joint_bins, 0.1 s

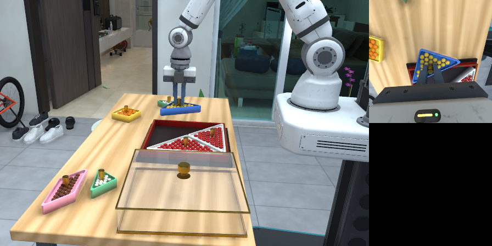R joints 4 30 120 0 30 -100, 510 -32 99, 0 0 -100, -99 -11 0, 14. Torso joints 507. Camera 313 1089 460, 14 -92 -36, -99 -17 3

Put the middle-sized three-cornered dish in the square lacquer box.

124 129 126 128 129 118 0 128
